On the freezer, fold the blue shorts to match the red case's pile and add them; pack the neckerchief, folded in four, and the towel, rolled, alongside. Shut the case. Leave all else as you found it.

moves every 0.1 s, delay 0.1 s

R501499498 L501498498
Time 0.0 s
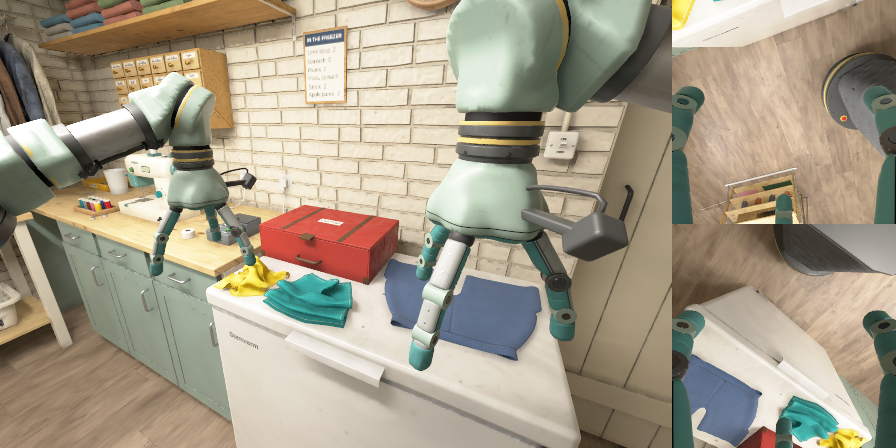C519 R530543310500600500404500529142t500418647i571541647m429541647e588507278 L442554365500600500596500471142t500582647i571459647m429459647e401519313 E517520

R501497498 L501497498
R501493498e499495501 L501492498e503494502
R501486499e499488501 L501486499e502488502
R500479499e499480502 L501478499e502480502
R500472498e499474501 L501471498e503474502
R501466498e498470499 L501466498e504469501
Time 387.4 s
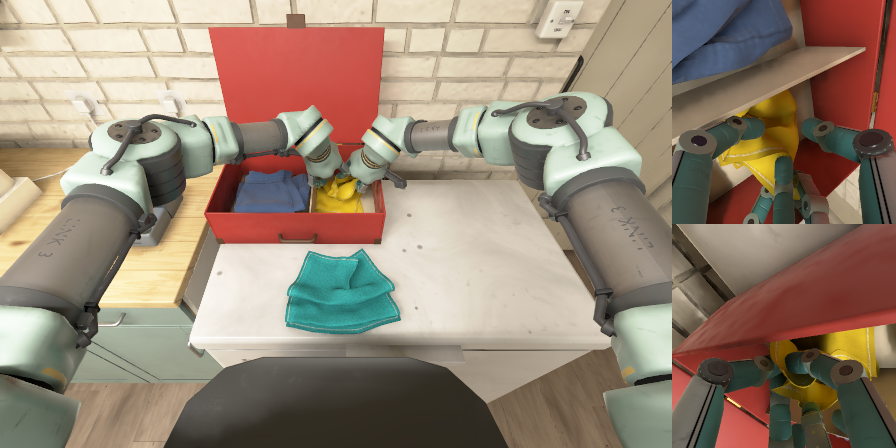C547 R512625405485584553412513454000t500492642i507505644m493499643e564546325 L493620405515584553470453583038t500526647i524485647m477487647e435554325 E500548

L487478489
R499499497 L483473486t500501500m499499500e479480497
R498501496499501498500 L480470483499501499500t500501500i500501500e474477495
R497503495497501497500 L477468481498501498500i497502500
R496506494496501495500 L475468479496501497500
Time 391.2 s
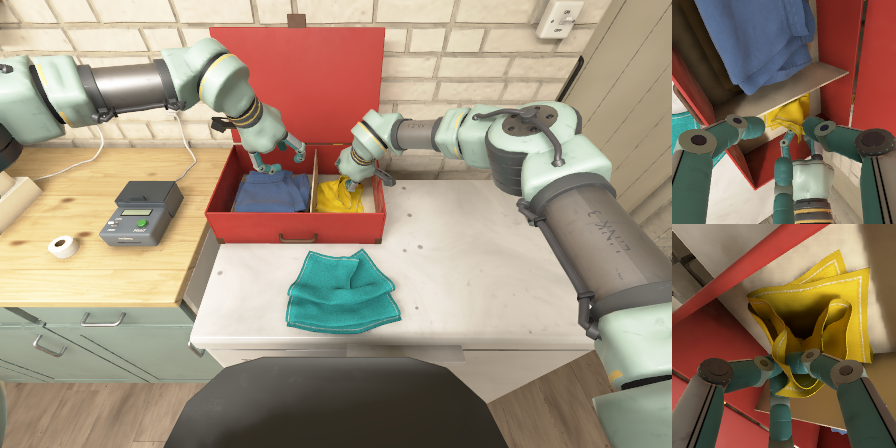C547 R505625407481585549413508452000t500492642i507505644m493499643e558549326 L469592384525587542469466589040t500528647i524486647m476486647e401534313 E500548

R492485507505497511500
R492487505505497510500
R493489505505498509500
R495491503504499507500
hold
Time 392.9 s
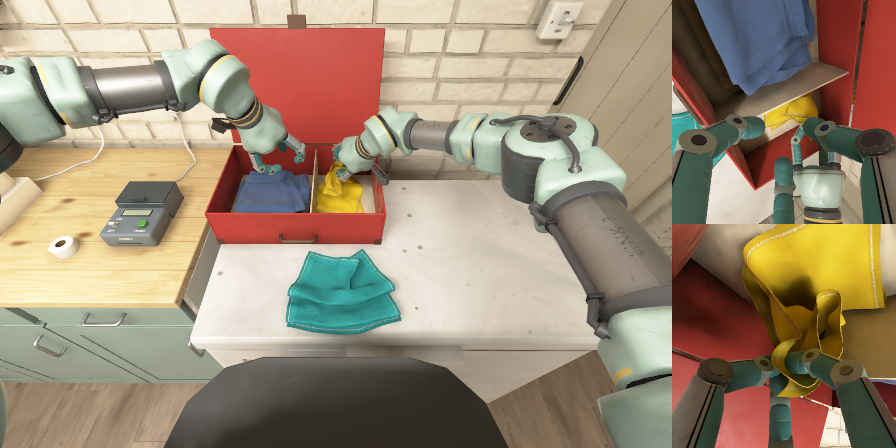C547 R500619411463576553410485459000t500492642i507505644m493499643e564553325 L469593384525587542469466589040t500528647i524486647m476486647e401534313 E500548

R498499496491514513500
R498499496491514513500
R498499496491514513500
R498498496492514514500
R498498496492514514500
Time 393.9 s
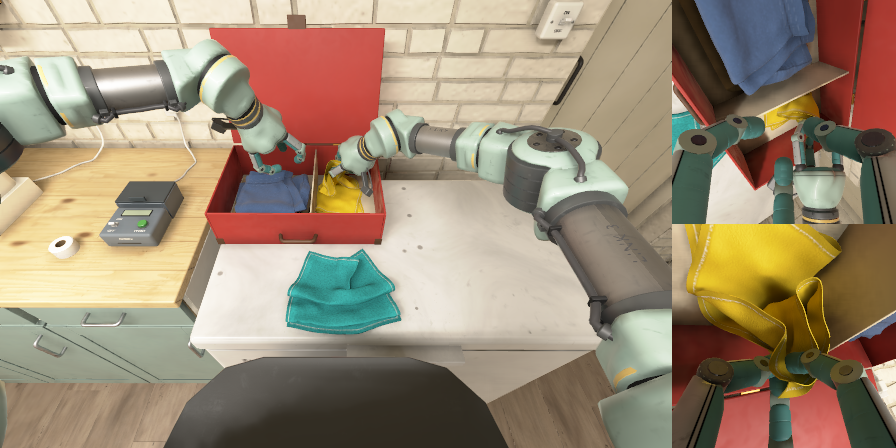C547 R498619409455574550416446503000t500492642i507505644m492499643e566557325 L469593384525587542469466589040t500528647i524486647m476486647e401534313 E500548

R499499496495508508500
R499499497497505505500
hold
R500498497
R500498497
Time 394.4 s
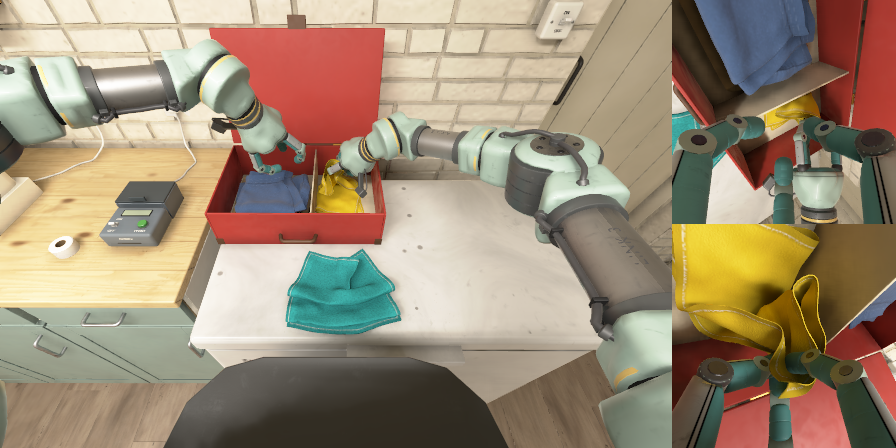C547 R498619409452572550423438516000t500492642i507505644m492499643e567558324 L469593384525587542469466589040t500528647i524486647m476486647e401534313 E500548

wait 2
R500500497
R500503497499501500500
R499507496
R499509496498501500500
R499511496498501500500
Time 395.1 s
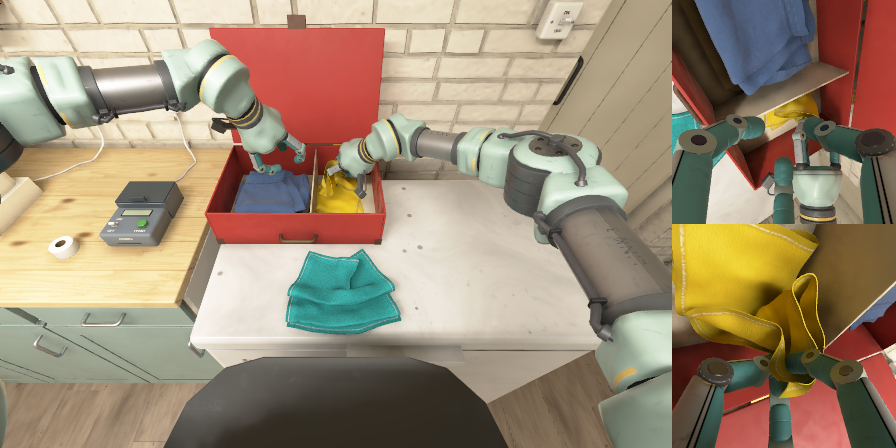C547 R497620409453572550423438517000t500492642i507505644m492499643e567558325 L469593384525587542469466589040t500528647i524486647m476486647e401534313 E500548

R500511496497501500500
R500512495497501499500
R501512495497501498500
R502512494497499496500
R503511494497498494500
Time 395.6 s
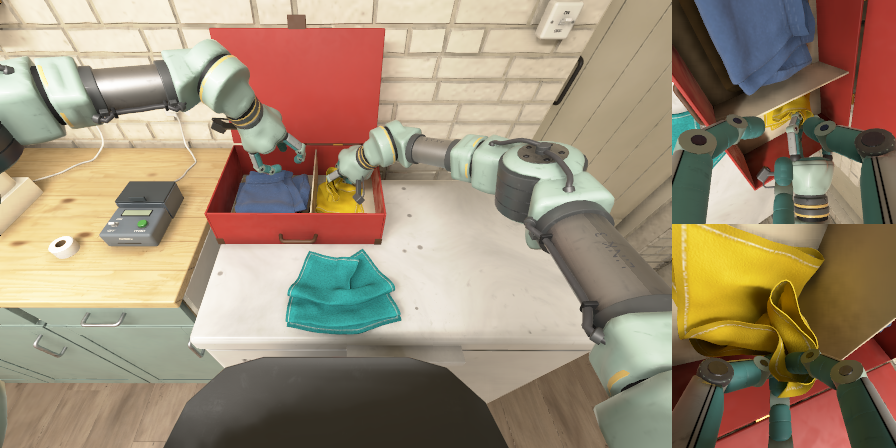C547 R497626408454575548423440520000t500492642i507505644m492499643e565561325 L469593384525587542469466589040t500528647i524486647m476486647e401534313 E500548

R504510494498497493500
R505509494498497493500
R506507495498498494500
R506505495498498495500
R504503496
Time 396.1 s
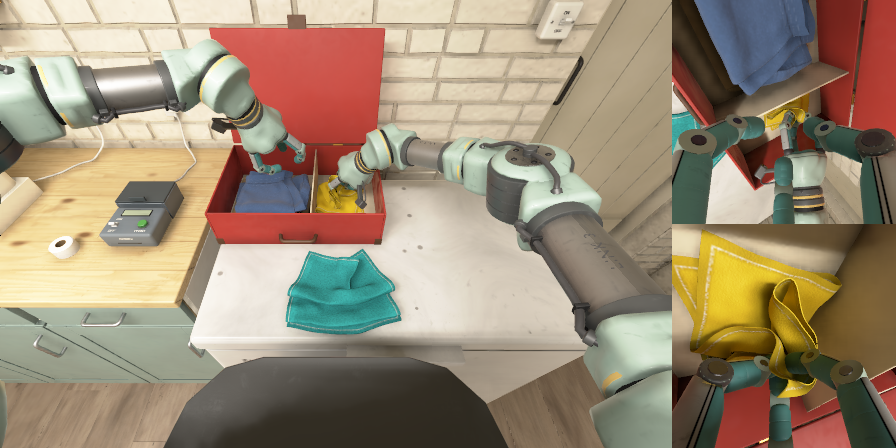C547 R499631406459580544417447519000t500492642i507505644m492499643e562562325 L469593384525587542469466589040t500528647i524486647m476486647e401534313 E500548

hold
hold
hold
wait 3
R502498497501499498500
R504498497501497495500
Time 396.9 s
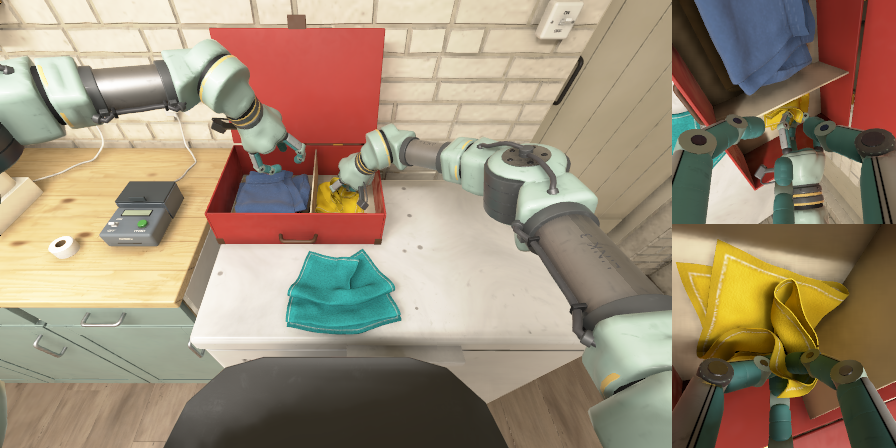C547 R500632406461582542416450519000t500492642i507505644m492499643e561562325 L469593384525587542469466589040t500528647i524486647m476486647e401534313 E500548

R506498496502494490500
R508498495502492487500
R509499494503491484500
R510499493503490483500
R510499493503490482500
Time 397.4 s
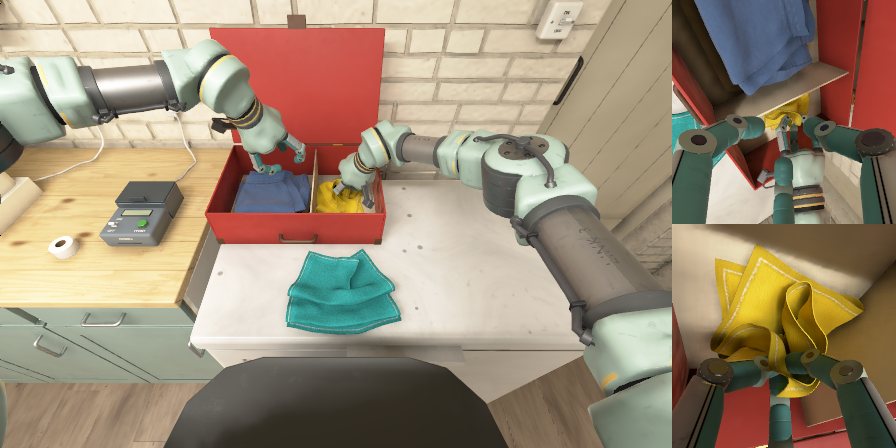C547 R503632405470586541407463509000t500492642i507505644m492499643e560559325 L469593384525587542469466589040t500528647i524486647m476486647e401534313 E500548

R510500493503489482500
R509500493503489482500
R509501493502488483500
R508500493501488483500
R507501493499487483500
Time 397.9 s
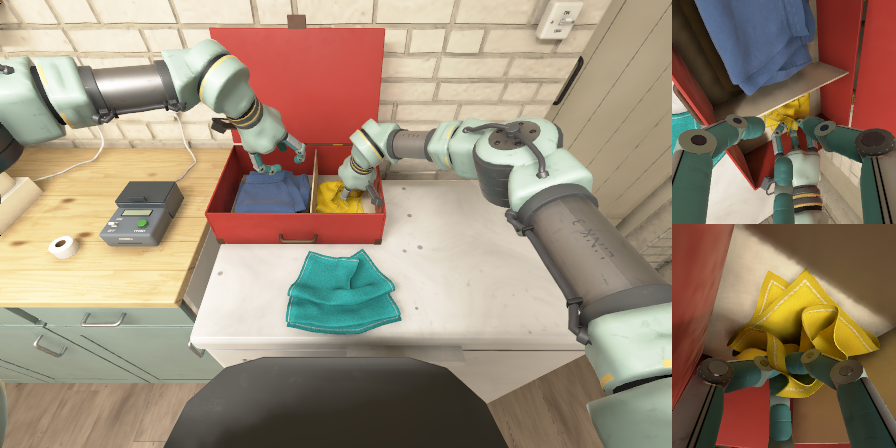C547 R507633403486590541401487493000t500492642i507505644m492499643e556554326 L469593384525587542469466589040t500528647i524486647m476486647e401534313 E500548

R507501492499487483500
R507502492499487483500
R507501492500488484500
R506501492500489485500
R504501493500490487500
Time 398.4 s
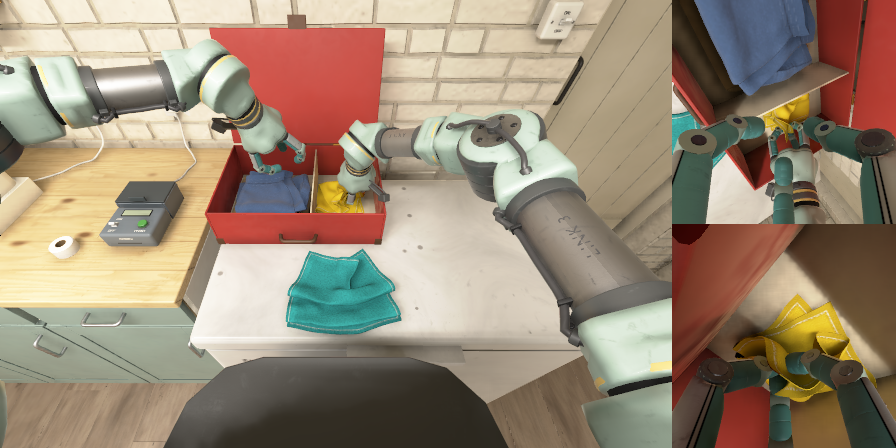C547 R510635401500592539404511475000t500492642i507505644m492499643e551552326 L469593384525587542469466589040t500528647i524486647m476486647e401534313 E500548

R504501494499493490500
R503500495499495494500
R502499497
hold
hold
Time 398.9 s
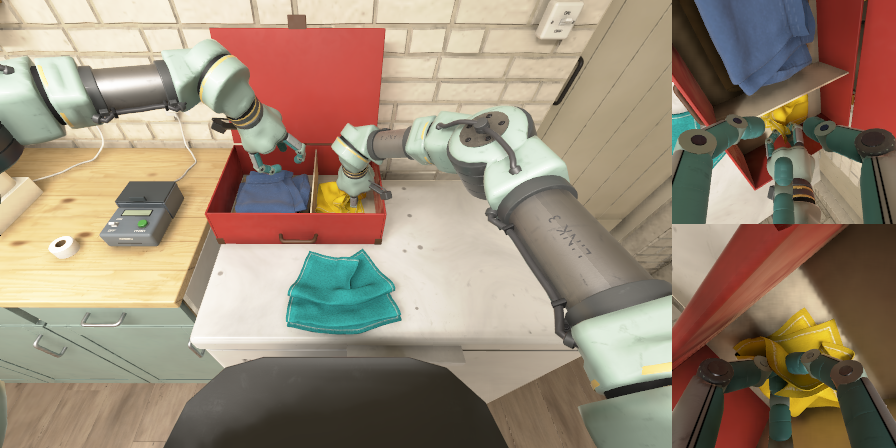C547 R511635399507592539408521466000t500492642i507505644m492499643e548551326 L469593384525587542469466589040t500528647i524486647m476486647e401534313 E500548

hold
R501498497t500516490i475485479m525490481
Rt500508495i484490488m516495489
R501498495t500491501i503501498m497505499
R501498494t500480504i517509503m483514504
R501498493t500477504i520511503m480515504
R500498493t500484503m483513504
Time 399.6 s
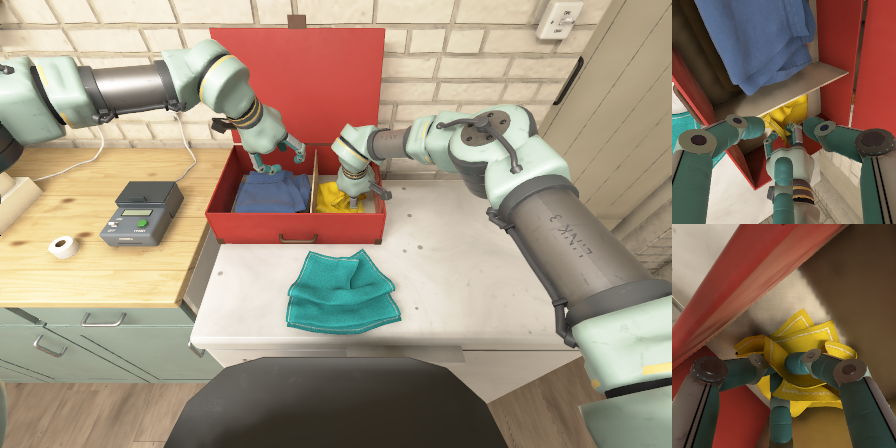C547 R511635399507592539408521466009t500485644i510506643m490503642e548550326 L469593384525587542469466589040t500528647i524486647m476486647e401534313 E500548

R500497493t500494501i508505501m492506501
R500497492i502501500m498502500
R500496492
R499496492
R499494492
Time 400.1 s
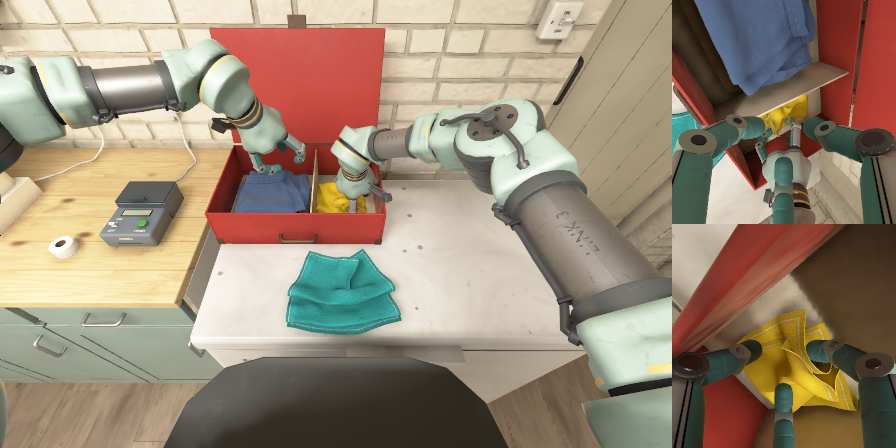C547 R510635396507592539408521466045t500469647i526515646m474515646e549548326 L469593384525587542469466589040t500528647i524486647m476486647e401534313 E500548

R499492493
R499489494
R499485495
R499480496
R498475496
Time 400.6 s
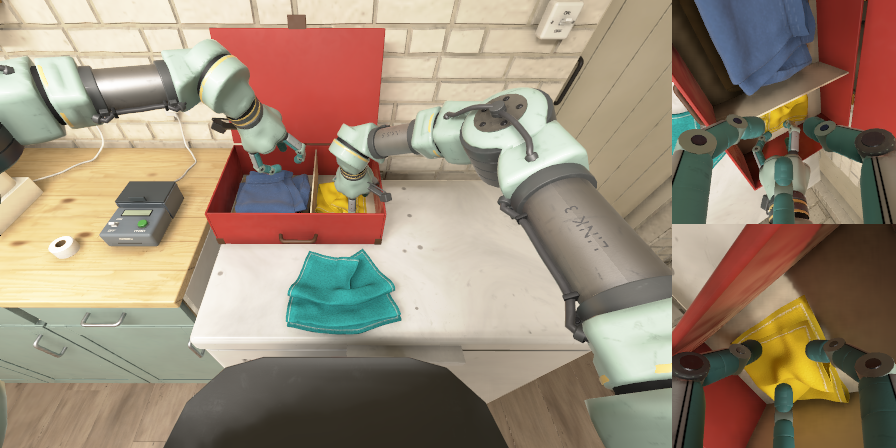C547 R509632394507592539408521466045t500470647i526515646m474515646e550545326 L469593384525587542469466589040t500528647i524486647m476486647e401534313 E500548

R497472497500495499500
R497472497499489497500
R497472498498484496500
R496474498497482495500
R496475499497481496500
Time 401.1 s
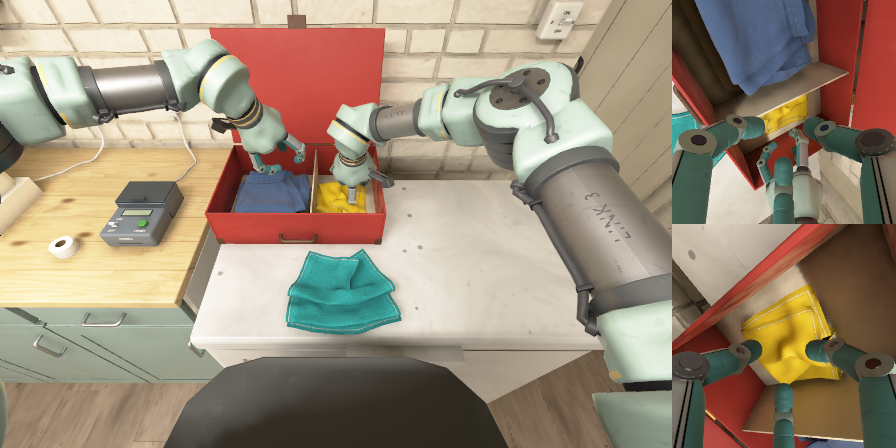C547 R508622394505592539412523458045t500470647i526515646m474515646e551538325 L469593384525587542469466589040t500528647i524486647m476486647e401534313 E500548

R496478499497481496500
R496480499497481496500
R496483498497483496500
R497487498498486496500
R498490498499489497500
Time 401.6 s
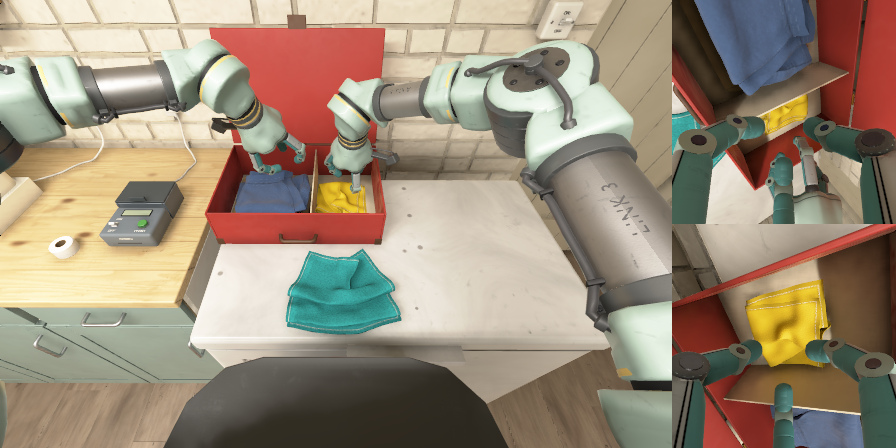C547 R506613394501594535428526435045t500470647i526515646m474515646e552534325 L469593384525587542469466589040t500528647i524486647m476486647e401534313 E500548

hold
hold
R501498498500499500500
hold
hold
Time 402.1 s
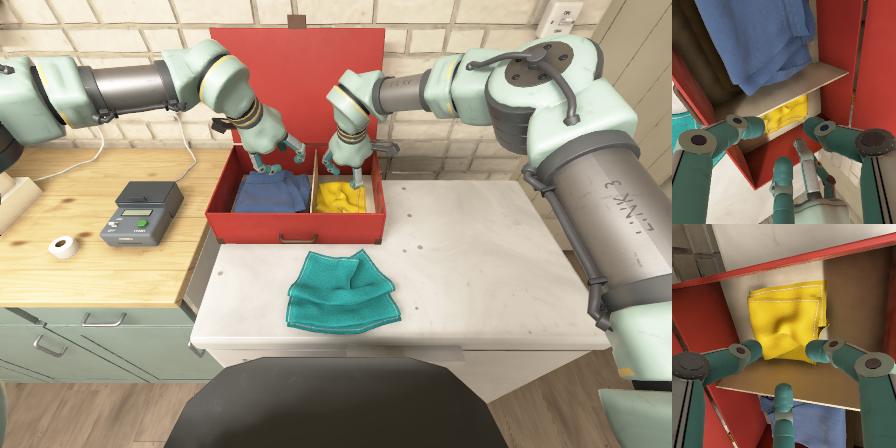C547 R505611394500594534436527428045t500470647i526515646m474515646e551532324 L469593384525587542469466589040t500528647i524486647m476486647e401534313 E500548

hold
R503496496499499500500 L501498498501501501500t500501500i501499500m499500500
R505492493 L501498499502503503500t500503500i503498500m497498500
R508487488498498500500 L502497499504504505500t500503500
R510483484498498499500 L503497499505505506500t500503500m497498500
R512481481497498499500 L503497499505506507500t500504500i503498500m497498500
R512480480497497499500 L503497500506507508500i503498500m497499500
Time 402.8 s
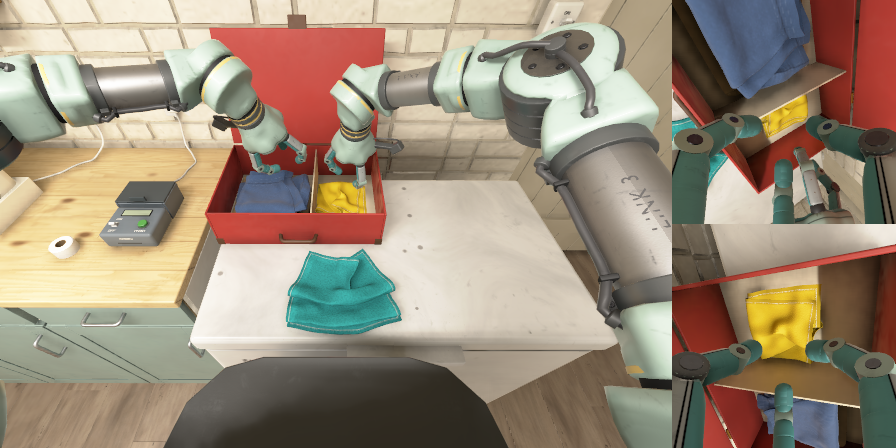C547 R507608391500595533437526427045t500470647i526515646m474515646e555529324 L469592384523587544474462589046t500531647i527485647m473484647e401533313 E500548

R514482479497497499500 L503497500506508509500t500505500i504497500m496498500
R514485479497497499500 L504498501506508509500t500503500i503498500
R515489479497497499500 L504498501506508509500t500505500i505497500m495497500
R516494478496497500500 L505499501506508510500t500503500i503499500m497498500
R517496478496498500500 L505499501506509511500t500507500i506497500m494496500
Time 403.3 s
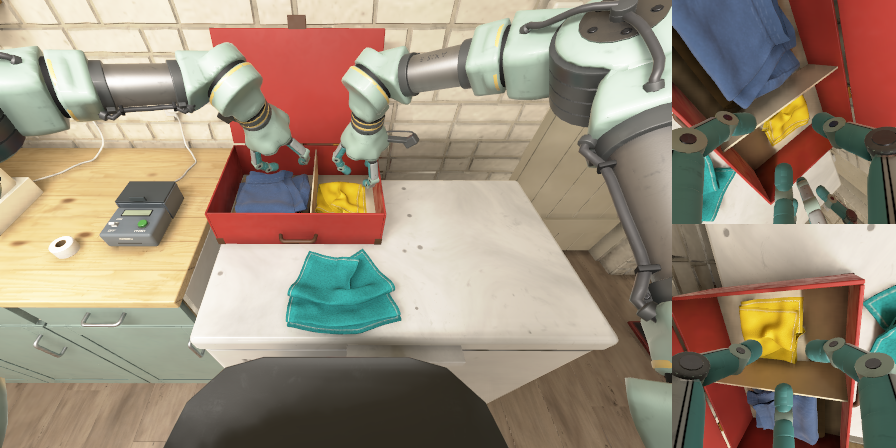C547 R512602383500596529441524423045t500470647i526515646m474515646e562522321 L470592385518586549489453587057t500537647i532482647m468482647e404531314 E500548

R518498477496498500500 L507499501506510512500t500503500i503499500m497499500
R519499476496499499500 L508499501506510513500t500508500i508496500m492496500
R520500476496499499500 L509500501506510513500t500503500i503498500m497499500
R520500476496499499500 L510500502506510513500t500509500i508495500m492495500
R521501476496498500500 L511501502506510513500t500503500i503498500m497498500
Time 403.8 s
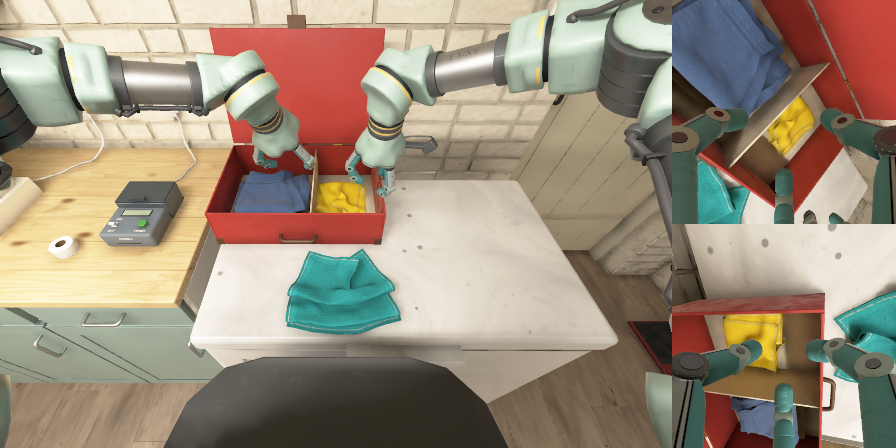C547 R519601374500597524443520420045t500470647i526515646m474515646e571518318 L472592386511584554509445583074t500545647i539478647m461478647e409528316 E500548

R521501476496498500500 L512501503506510513500t500509500i508495500m492495500
R521501476495498500500 L513502503507510513500t500503500i503498500m497498500
R521501476 L513502503506510513500t500510500i509495500m491495500
R520501476496499500500 L513502503506510513500t500504500i504498500m496498500
R519501477496499500500 L514502504506510513500t500510499i509495499m491495499
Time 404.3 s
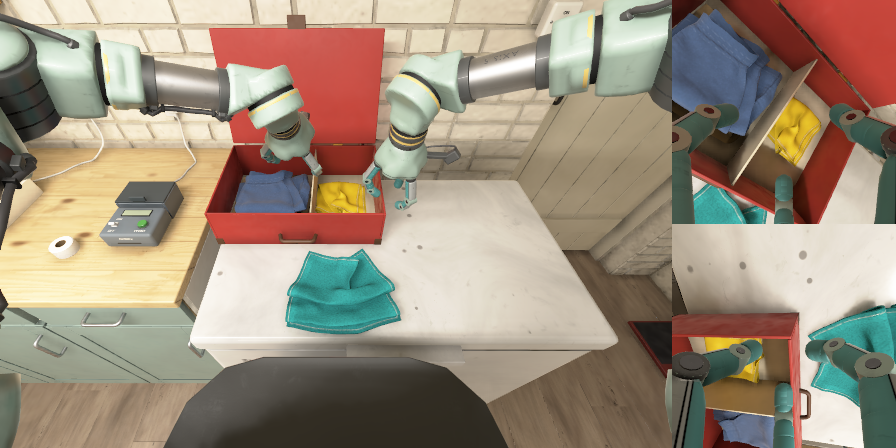C547 R528602365500598518445515418045t500470647i526515646m474515646e580517315 L477593388503580560531442575091t500554647i546473647m454473647e417525318 E500548

R518501478495498499500 L514502504506510513500t500504499i504498499m496498499
R518501479495498499500 L514503505506510513500t500509500i508495500m492495500
R516502480496498499500 L514503505506510513500t500502500i502499500m498499500
R515502481496499500500 L514504506506510514500t500508500i507496500m493496500
R514503481497499500500 L515506507505510514500t500501500i501499500m499499500
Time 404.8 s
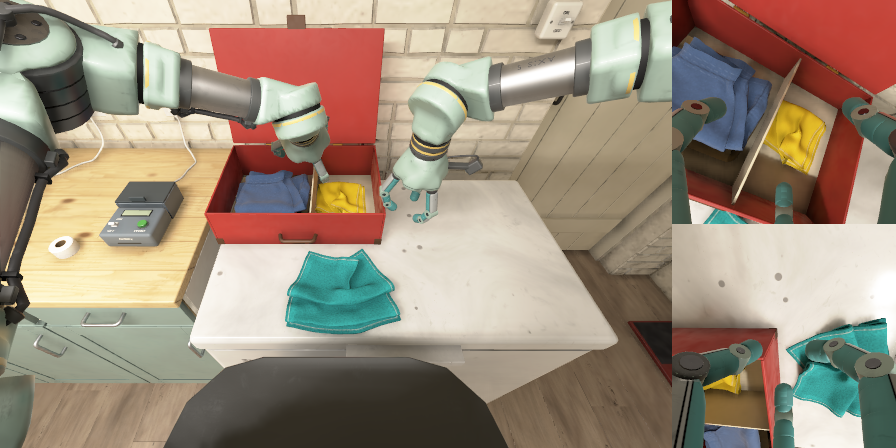C547 R535603356500599512447510416045t500470647i526515646m474515646e588516311 L482595391498575566552444565113t500565647i556468647m444468647e426524320 E500548

R513503481497499500500 L518509509504510515500t500508500i508495500m492495500
R513504482497499500500 L520512511503509515500t500501500i502499500m498499500
R512505483 L521516513503509516500t500508500i507496500m493496500
R511505483498499500500e514511496 L522518514503509516500t500502500i502499500m498499500
R510505484498498500500e514512496 L520521514503509516500t500508500i507496500m493496500e542520504
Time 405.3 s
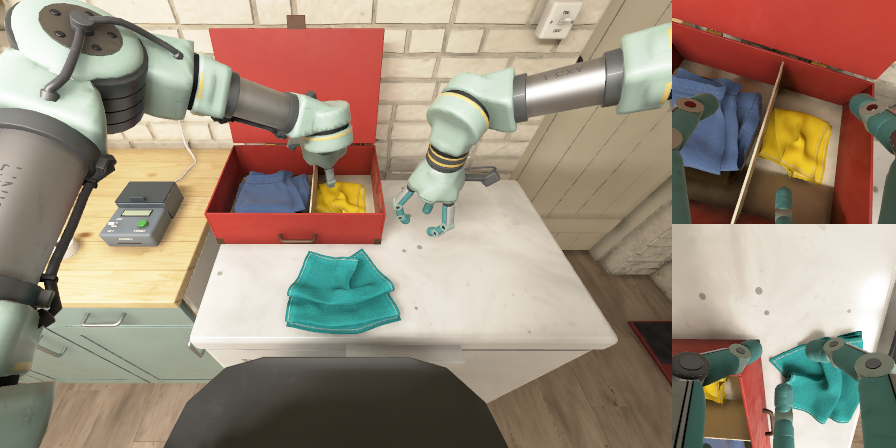C547 R541605349500600508448507415045t500470647i526515646m474515646e594516308 L490599396492570571571454553126t500571647i561465647m439465647e439525322 E500548

R509505485497498500500 L519522513503509515500t500502500i502499500m498499500e540522503
R508504487 L514523510504509515500t500507500i506496500m494496500
R507503489497499499500 L510524506503509514500t500505500
R505502491497499499500 L505524503503506511500
R504501493 L502524501m499500500
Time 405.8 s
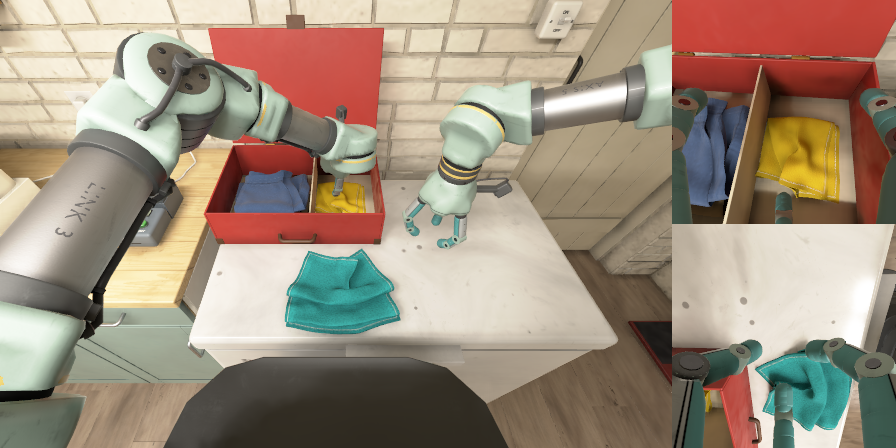C547 R545607343500600505450504414045t500470647i526515646m474515646e599519306 L497608401486565575586470542142t500580647i570459647m430459647e454533323 E500548

R503501494497500500500 L500524499501502503500
L499524499
R501500497498500500500 L499521498
L499516498
R500499498499500500500 L499509498
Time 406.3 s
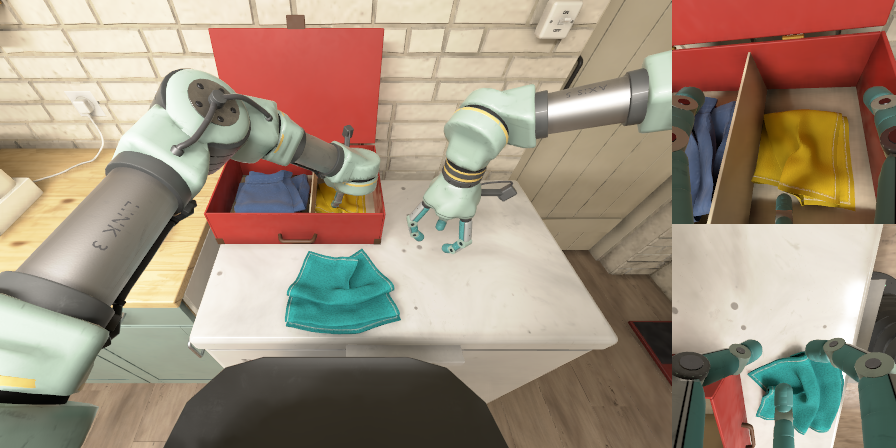C547 R547608342500600501450501413045t500470647i526515646m474515646e600520306 L498619402485563576589475538142t500582647i571459647m429459647e458541324 E500548

hold
hold
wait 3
R498498499 L498498499
R497498500 L497498498
hold
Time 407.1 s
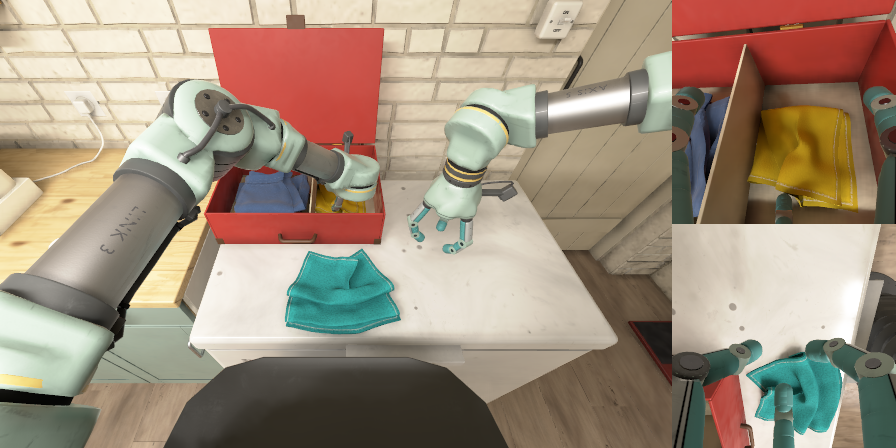C547 R547608341500600500450500413045t500470647i526515646m474515646e600520306 L497621402485563576589475538142t500582647i571459647m429459647e458543324 E500548

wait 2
R499499498
hold
L499499499
L503502498
L507505496
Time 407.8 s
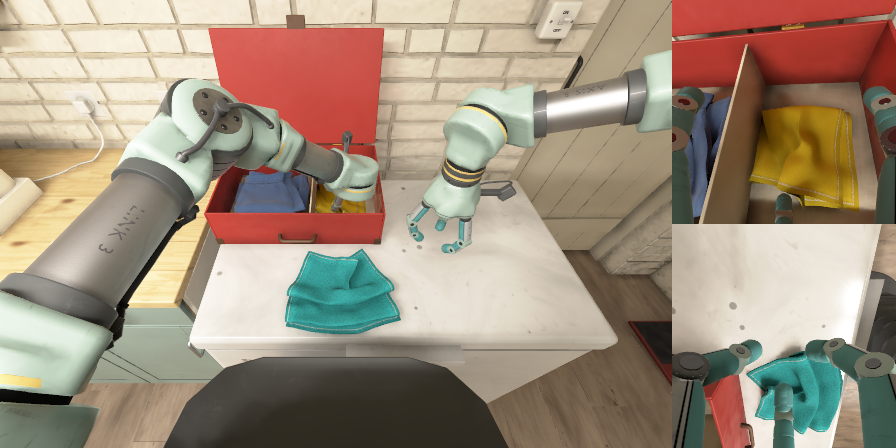C547 R546609342500600500450500413045t500470647i526515646m474515646e600520306 L497621402485563576589475538142t500582647i571459647m429459647e458543324 E500548

L509508496
L508510496
L505510498
L502510500
L500509501
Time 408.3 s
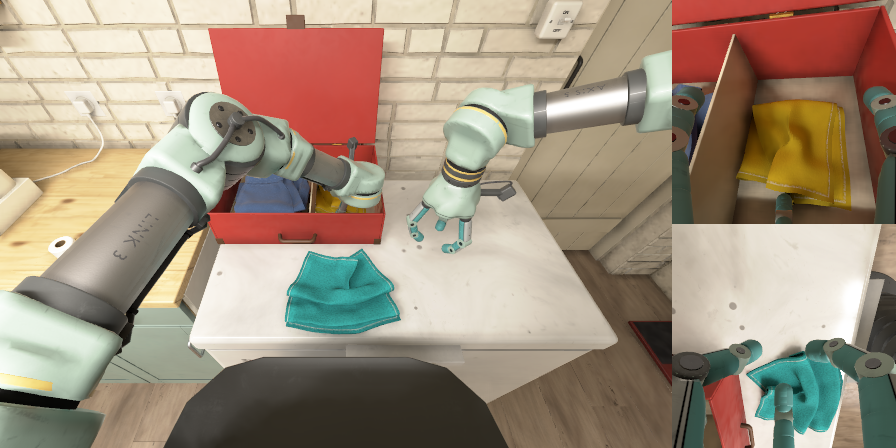C547 R546609342500600500450500413045t500470647i526515646m474515646e600520306 L500625401485563576589475538142t500582647i571459647m429459647e461546324 E500548

L499508502
L499505501
L498503501
L496502500
L494500499
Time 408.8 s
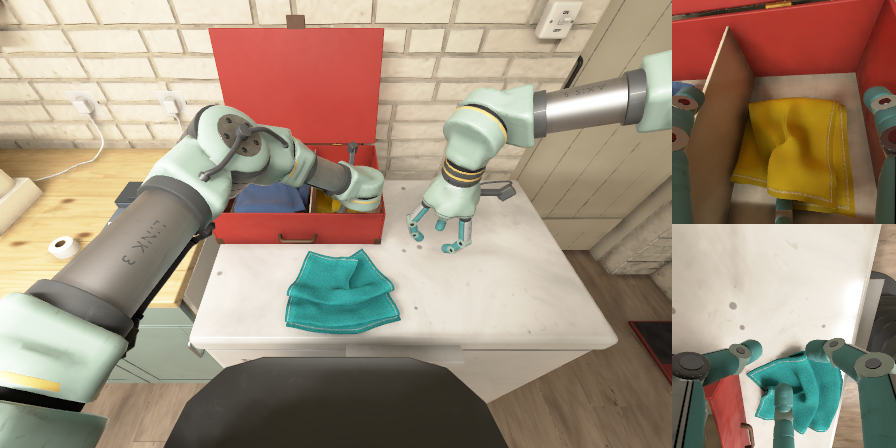C547 R546609342500600500450500413045t500470647i526515646m474515646e600520306 L500628402485563576589475538142t500582647i571459647m429459647e462550324 E500548

L490500499
L488500499
L486499499m499498499
L486499499
L487499499
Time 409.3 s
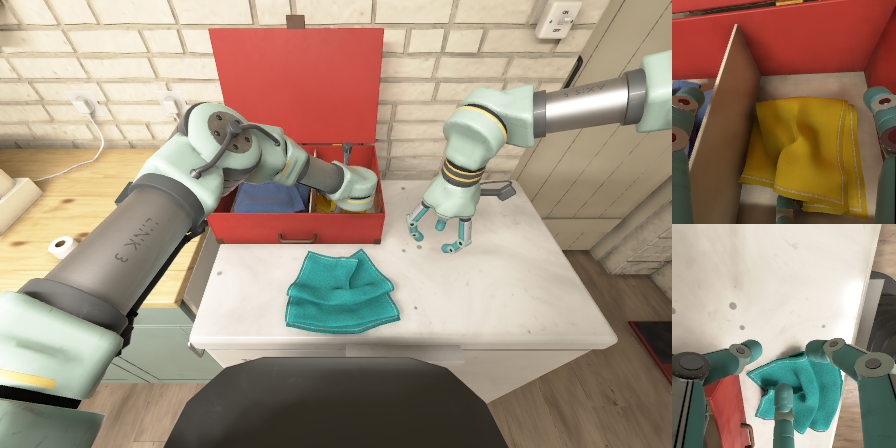C547 R546609342500600500450500413045t500470647i526515646m474515646e600520306 L497629402485563576589475538142t500582647i571459647m430461647e459549324 E500548

L488499499m498497499
L491499499
Lm497497498
Lm497496498
hold
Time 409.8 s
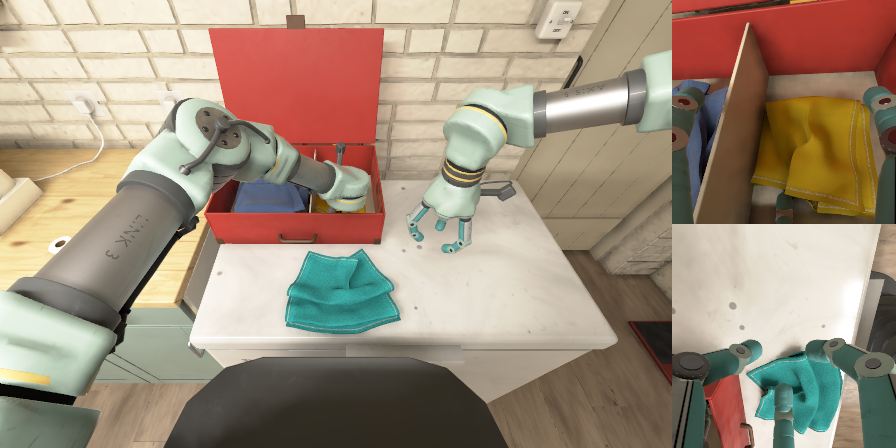C547 R546609342500600500450500413045t500470647i526515646m474515646e600520306 L494629402485563576589475538142t500582647i571459647m430460647e456548325 E500548

hold
L499497497m497496498
L499494495
L501490492m496497498
L503487491501498499500m498499499
L505485491502493496500m501502501
L508484491503488494500
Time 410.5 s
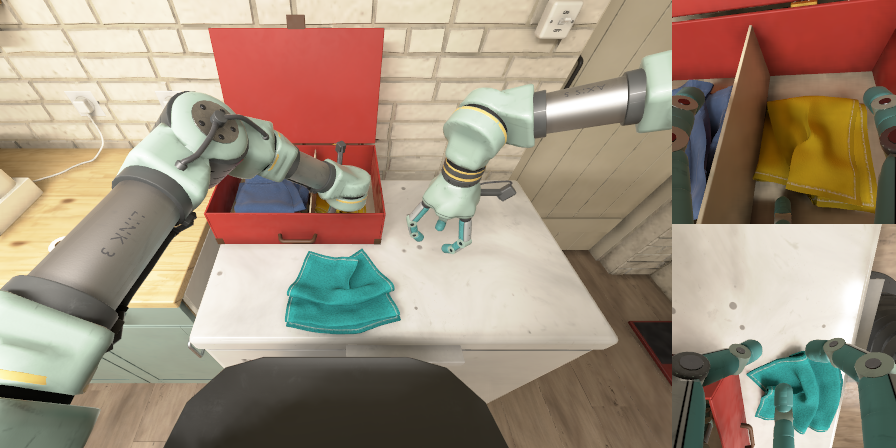C547 R547609341500600500450500413045t500470647i526515646m474515646e600520306 L494627401485563576589475539142t500582647i571459647m427457645e456546325 E500548

L510487491503485492500
L512491492503485492500
L514497492503486492500
L516502492502488494500
L514507495502491496500
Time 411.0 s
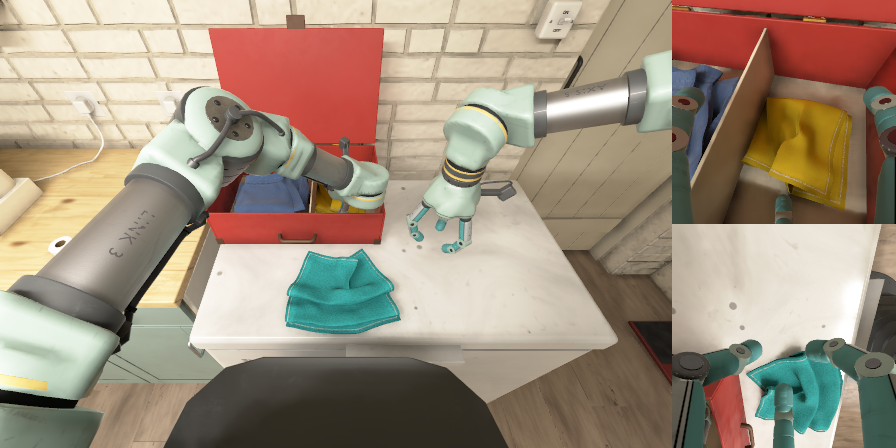C547 R547608342500600500450500413045t500470647i526515646m474515646e600520306 L498623398477562575577465553142t500582647i571459647m429459646e462545324 E500548

L512511498501494497500
L507511501501497498500
L503509505
L500505507
L498502508
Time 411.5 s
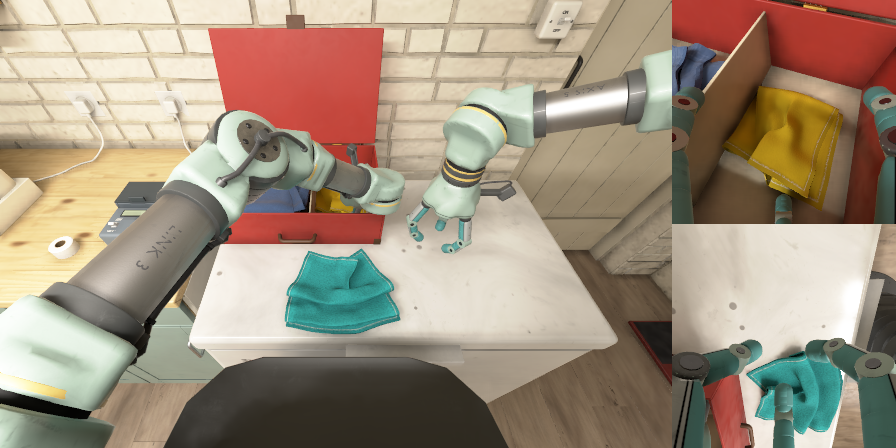C547 R546609342500600500450500413045t500470647i526515646m474515646e600520306 L503627398473562574571460559142t500582647i571459647m429459646e468551322 E500548

L496499506
L494499503
L490498501
L487498500
L485498499
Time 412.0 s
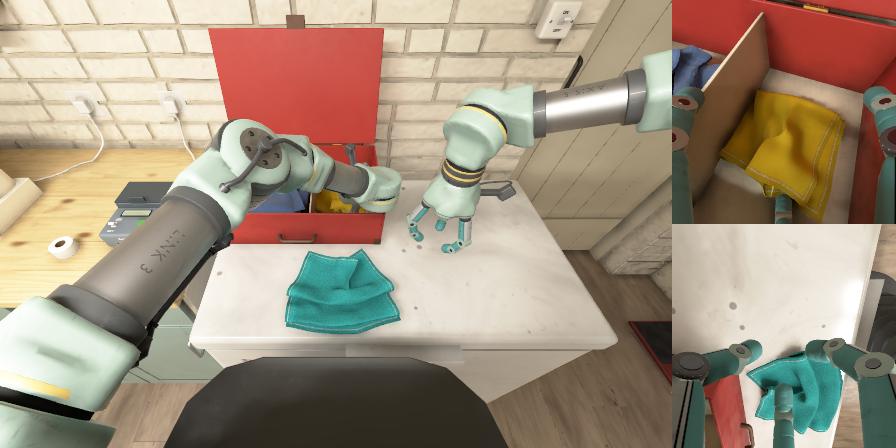C547 R546609342500600500450500413045t500470647i526515646m474515646e600520306 L501628400473562574571460559142t500582647i571459647m429459646e468553322 E500548

L484498498
L484499497
L484498498
L483499498
L483498498
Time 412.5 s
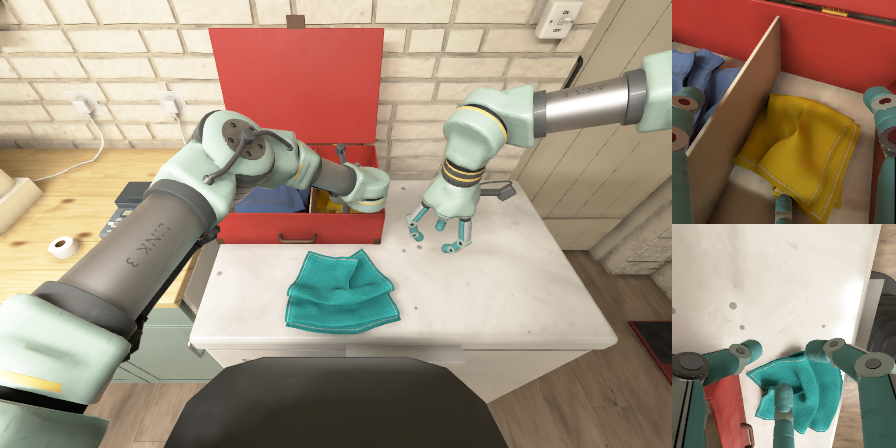C547 R546609342500600500450500413045t500470647i526515646m474515646e600520306 L496628400473562574571460558142t500582647i571459647m429459646e463551324 E500548

L484499497
L485498497
hold
L494498498
hold
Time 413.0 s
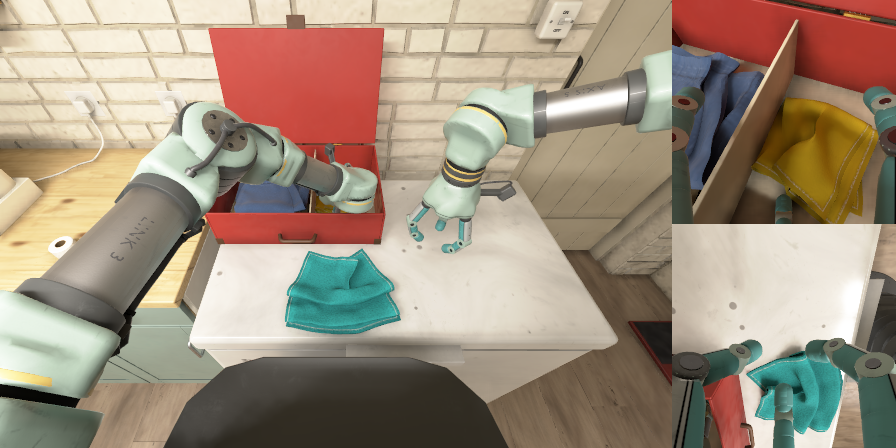C547 R547609342500600500450500413045t500470647i526515646m474515646e600520306 L490627400473561574571460558142t500582647i571459647m429459646e458549325 E500548

hold
hold
L499495497
L499492496
L500488495
L502486495
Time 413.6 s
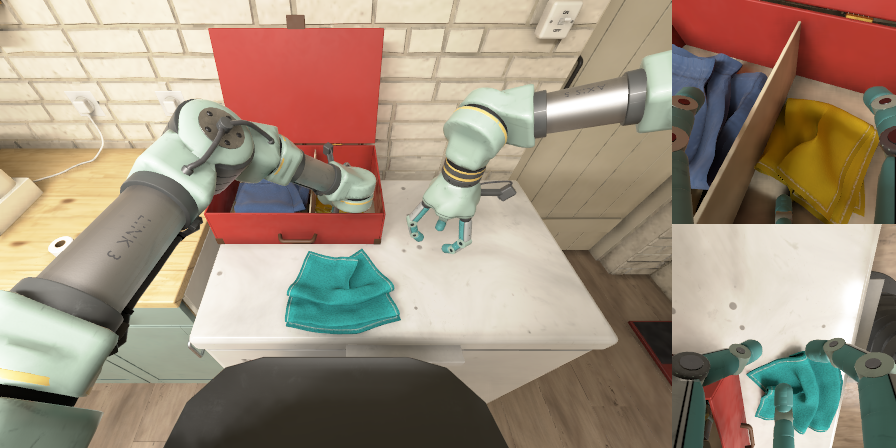C547 R547609342500600500450500413045t500470647i526515646m474515646e600520306 L490627399473561574571460559142t500582647i571459647m429459646e457548325 E500548

L506486498
L511489500
L516491504
L517494506
L516499508
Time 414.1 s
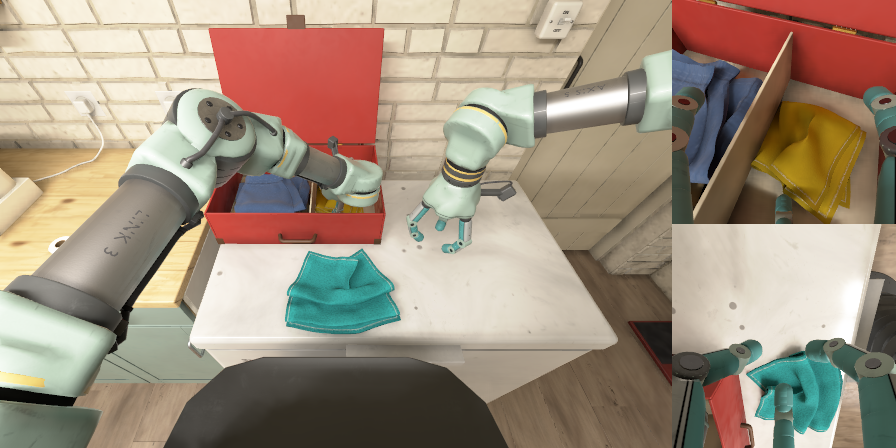C547 R547608342500600500450500413045t500470647i526515646m474515646e600520306 L493622399473561574571460559142t500582647i571459647m429459646e459545324 E500548

L513504509
L509509508
L506511506
L503511503
L502509501
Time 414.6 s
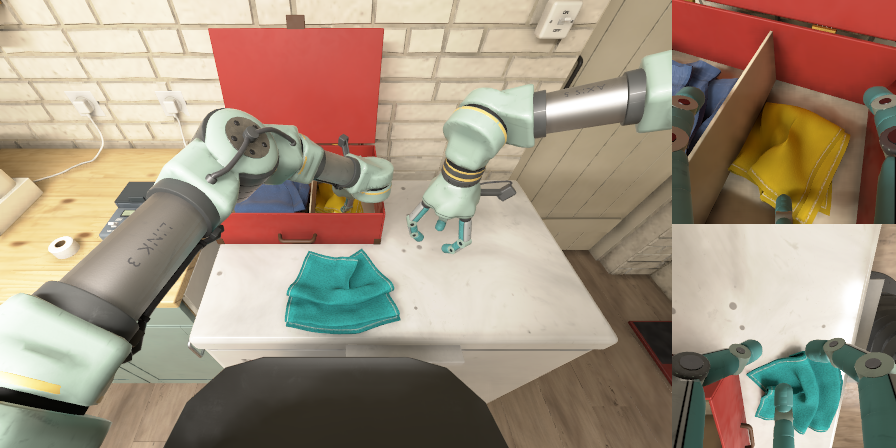C547 R546609342500600500450500413045t500470647i526515646m474515646e600520306 L498624403473562574571460559142t500582647i571459647m429459646e465551323 E500548

L501506499
hold
L502500499
L505500499
L508500500m500501500
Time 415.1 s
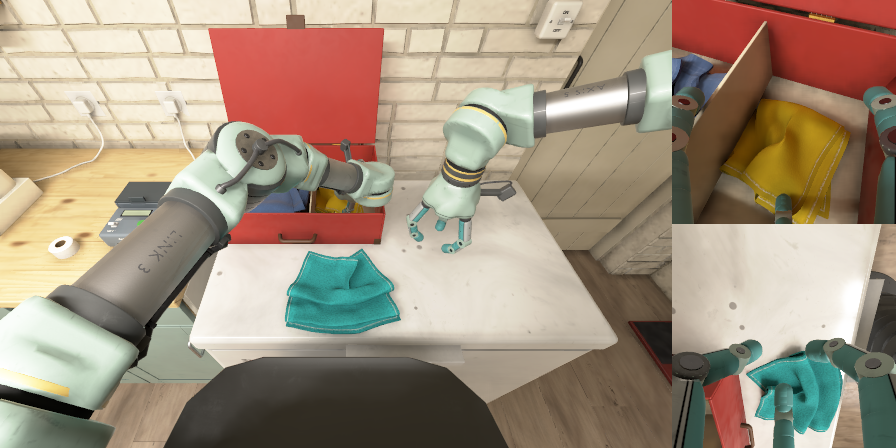C547 R546608342500600500450500413045t500470647i526515646m474515646e600520306 L499627404473562574571460559142t500582647i571459647m430459647e467554323 E500548

L509499500m499501500
L510499500
L509499500
L507498499m497500499
L505497499
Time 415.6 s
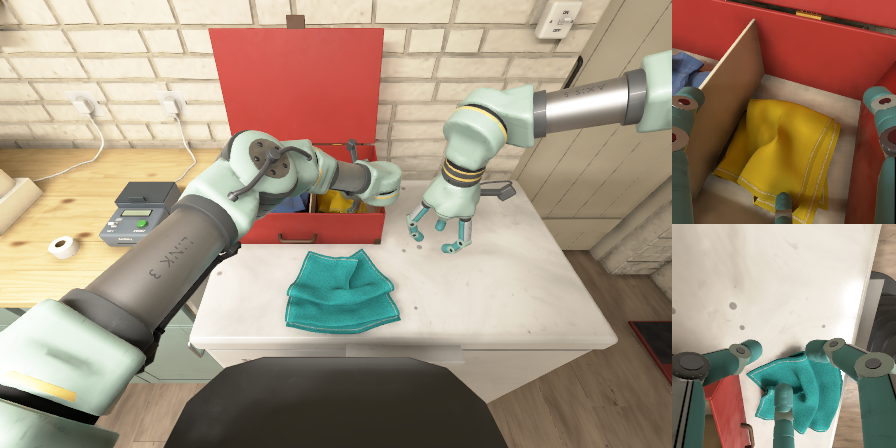C547 R546609342500600500450500413045t500470647i526515646m474515646e600520306 L503628404473562574571461559142t500582647i571459647m431460647e471557321 E500548

L503493498e502505499
L500488497m497499499
L497478495m499499500
L494471494
L493470494500501499500m502500500
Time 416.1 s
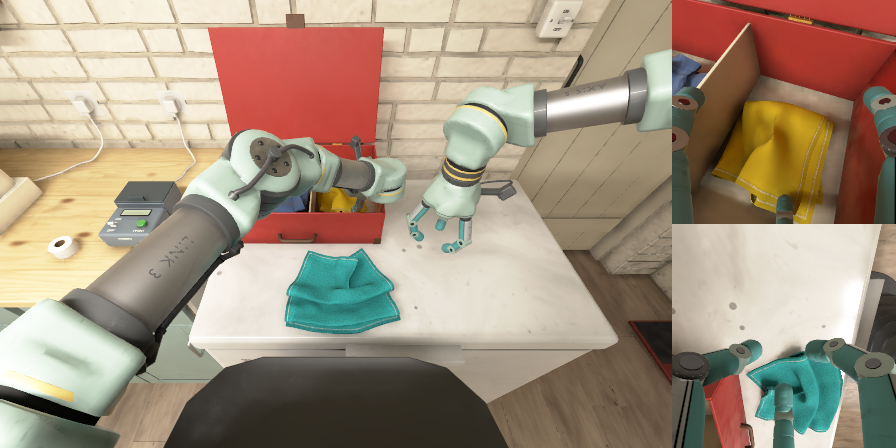C547 R546608342500600500450500413045t500470647i526515646m474515646e600520306 L505624404473562574571460559142t500582647i571459647m428459646e471555321 E500548

L492475494499503499500
L490476495498505498500
L488475495497507498500
L486472495496508498500
L486471495496508498500
